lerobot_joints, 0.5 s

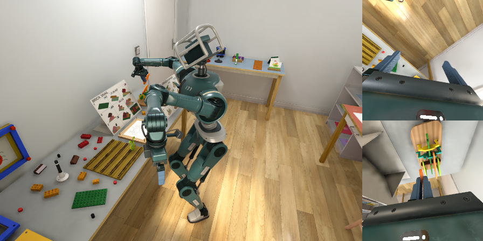R joints 89 92 -86 89 -110 108 -59, 297 -644 229, -28 -31 -91, 78 -62 -2, 5. L joints 113 1 85 79 68 98 97, 390 545 364, 0 0 -100, 0 100 0, 110. Torso joints 394. Base. Camera 470 1082 932, -24 -80 -55, -96 27 3
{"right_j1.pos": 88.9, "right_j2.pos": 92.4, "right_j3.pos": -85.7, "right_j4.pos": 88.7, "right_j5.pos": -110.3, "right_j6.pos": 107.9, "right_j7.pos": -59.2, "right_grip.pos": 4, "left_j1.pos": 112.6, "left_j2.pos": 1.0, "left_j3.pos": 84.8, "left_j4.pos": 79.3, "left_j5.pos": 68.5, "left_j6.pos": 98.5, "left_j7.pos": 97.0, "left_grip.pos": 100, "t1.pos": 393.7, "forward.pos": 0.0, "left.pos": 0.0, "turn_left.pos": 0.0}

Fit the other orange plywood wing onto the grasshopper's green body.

{"right_j1.pos": 88.2, "right_j2.pos": 92.7, "right_j3.pos": -85.3, "right_j4.pos": 85.6, "right_j5.pos": -112.2, "right_j6.pos": 106.4, "right_j7.pos": -62.4, "right_grip.pos": 0, "left_j1.pos": 112.6, "left_j2.pos": 1.0, "left_j3.pos": 84.8, "left_j4.pos": 79.3, "left_j5.pos": 68.5, "left_j6.pos": 98.4, "left_j7.pos": 97.0, "left_grip.pos": 100, "t1.pos": 393.7, "forward.pos": -0.1, "left.pos": -0.1, "turn_left.pos": 0.0}
